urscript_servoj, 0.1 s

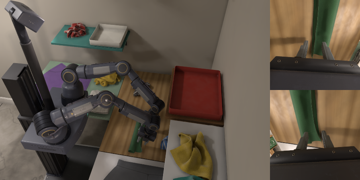R joints -33 93 -57 48 -133 -80 92, 548 -22 800, -33 2 -95, 94 -6 -33, 38. L joints 4 80 23 53 -42 78 -65, 554 109 801, -33 2 -94, -94 6 33, 38. Torso joints 569. Base. Camera 681 -927 2154, -13 70 -70, 99 16 -2
servoj([-0.5736, 1.6300, -0.9893, 0.8428, -2.3191, -1.3958, 1.6128]) # right
rq_move(167) # right
servoj([0.0736, 1.3949, 0.4011, 0.9227, -0.7387, 1.3558, -1.1387]) # left
rq_move(166) # left
set_torso([0.569])
set_base([0.000, 0.000, 0.0000])

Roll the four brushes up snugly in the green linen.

servoj([-0.6457, 1.5781, -0.9734, 0.9967, -2.3167, -1.2799, 1.5677]) # right
rq_move(146) # right
servoj([0.0955, 1.3173, 0.4085, 1.0833, -0.7841, 1.2383, -1.0642]) # left
rq_move(147) # left
set_base([0.000, 0.000, 0.0001])
